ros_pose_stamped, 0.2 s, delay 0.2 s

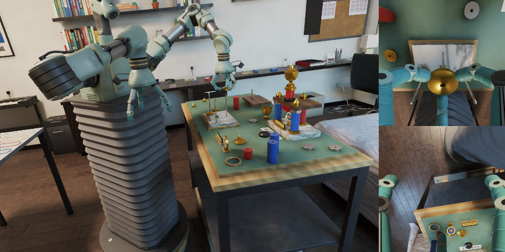R 354 -147 233, 0 0 -100, 0 100 0, 142, tips 0 -82 147, 71 41 147, -71 41 147. L 427 360 189, 0 1 -100, 94 -34 0, 41, tips 0 30 133, 24 -13 132, -24 -13 132. Base. Camera 922 -700 463, -54 76 -37, 84 54 -10
right_pose: {position: {x: 0.3537, y: -0.1474, z: 0.2335}, orientation: {x: -0.001, y: -1.000, z: -0.001, w: 0.001}}
right_gripper: {position: 0.1421}
right_thumb: {thumb_x: 0.0000, thumb_y: -0.0818, thumb_z: 0.1467}
right_index: {index_x: 0.0707, index_y: 0.0408, index_z: 0.1467}
right_middle: {middle_x: -0.0707, middle_y: 0.0408, middle_z: 0.1467}
left_pose: {position: {x: 0.4275, y: 0.3599, z: 0.1893}, orientation: {x: -0.819, y: -0.574, z: -0.002, w: 0.004}}
left_gripper: {position: 0.0410}
left_thumb: {thumb_x: 0.0000, thumb_y: 0.0303, thumb_z: 0.1326}
left_index: {index_x: 0.0244, index_y: -0.0130, index_z: 0.1321}
left_middle: {middle_x: -0.0242, middle_y: -0.0130, middle_z: 0.1319}
base: {forward: 0.0000, left: 0.0000, turn_left: 0.000}

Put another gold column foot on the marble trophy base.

right_pose: {position: {x: 0.3536, y: -0.1466, z: 0.2337}, orientation: {x: -0.001, y: -1.000, z: -0.001, w: 0.002}}
left_pose: {position: {x: 0.4295, y: 0.3579, z: 0.1820}, orientation: {x: -0.818, y: -0.575, z: -0.002, w: 0.001}}
left_gripper: {position: 0.0265}
left_thumb: {thumb_x: 0.0000, thumb_y: 0.0253, thumb_z: 0.1306}
left_index: {index_x: 0.0173, index_y: -0.0103, index_z: 0.1291}
left_middle: {middle_x: -0.0172, middle_y: -0.0110, middle_z: 0.1299}
base: {forward: 0.0001, left: -0.0001, turn_left: 0.000}
